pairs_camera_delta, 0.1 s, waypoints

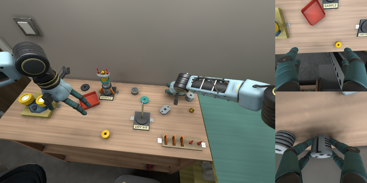R 222 -5 765, 12 15 98, -97 -19 15, 42, tips 19 -28 131, 19 30 132, -19 30 132, -19 -29 131. L -261 55 492, 0 61 79, 99 12 -10, 112, tips 19 66 131, 19 -66 131, -19 -66 131, -19 66 131. Base. Camera 1482, 0 -61 -79

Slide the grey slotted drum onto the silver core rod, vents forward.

R: position x=+0 y=+0 z=+0 grip=-17 thumb thumb_x=+0 thumb_y=+13 thumb_z=-5 index index_x=+0 index_y=-23 index_z=-8 middle middle_x=+0 middle_y=-23 middle_z=-8 ring ring_x=+0 ring_y=+21 ring_z=-8 | L: position x=+0 y=+0 z=+0 rotation rx=+0.1 ry=+0.0 rz=+0.0 | base forward=+0 left=+0 turn_left=+0.0
